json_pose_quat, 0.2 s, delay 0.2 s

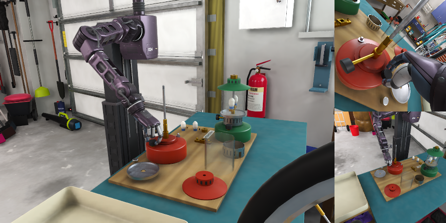R 388 -496 914, -1 0 -100, 100 -7 -1, 30, tips 12 18 105, 20 61 105, 6 61 105, -9 34 54, -18 33 49. Base. Camera 862 -1260 1281, -45 85 -28, 89 46 -4
{"arm": {"position": [0.388, -0.496, 0.914], "rotation": [0.001, -0.732, -0.681, 0.003], "gripper": 0.030, "thumb": [0.012, 0.018, 0.105], "index": [0.020, 0.061, 0.105], "middle": [0.006, 0.061, 0.105], "ring": [-0.009, 0.034, 0.054], "little": [-0.018, 0.033, 0.049]}, "base": [0.000, 0.000, 0.000]}

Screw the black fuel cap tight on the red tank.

{"arm": {"position": [0.388, -0.497, 0.914], "rotation": [0.002, -0.665, -0.747, 0.003], "ring": [-0.009, 0.034, 0.056], "little": [-0.018, 0.033, 0.050]}}
